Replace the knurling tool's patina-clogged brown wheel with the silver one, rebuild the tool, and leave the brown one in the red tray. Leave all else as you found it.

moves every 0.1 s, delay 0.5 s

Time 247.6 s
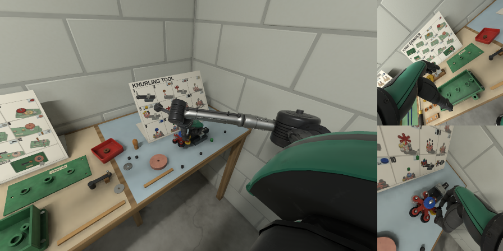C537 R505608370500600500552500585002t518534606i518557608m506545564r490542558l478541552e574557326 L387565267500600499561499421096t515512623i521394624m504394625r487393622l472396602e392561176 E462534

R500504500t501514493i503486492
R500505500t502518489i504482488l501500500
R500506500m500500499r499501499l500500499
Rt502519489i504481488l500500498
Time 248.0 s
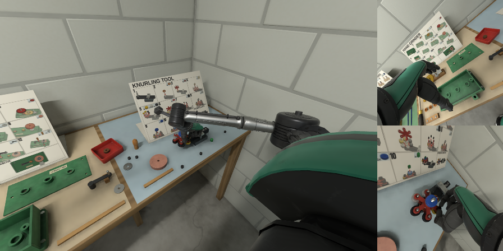C537 R505610370500600500552500585002t518534606i518557608m506545564r490542558l478541552e574557326 L387565267500600499561499421096t515512623i521394624m504394625r487393622l472396602e392561176 E462534

Rm500500498r500501498
hold
hold
R500502500
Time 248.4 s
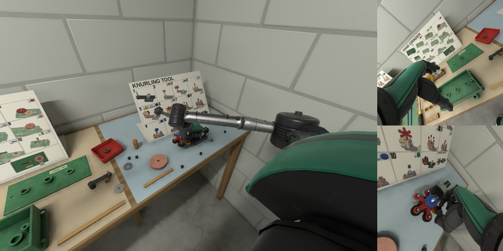C537 R504610370500600500552500585001t517534606i518557608m506545565r490542558l478541553e574558326 L387565267500600499561500421096t515512623i521394624m504394625r487393622l472396602e392561177 E462534

R500499500
R500498500
R500498500
R500498499
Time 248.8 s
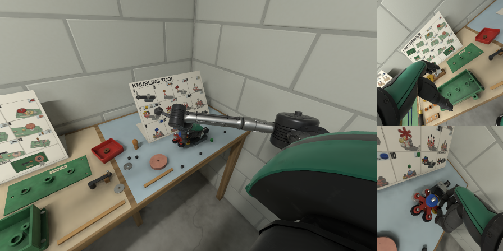C537 R504611370500600500552500585001t517534606i519557608m506545563r490543556l478541551e574558326 L387565267500600499561500421096t515512623i521394624m504394625r487393622l472396602e392561177 E462534

hold
hold
hold
Rt501510495i502490494
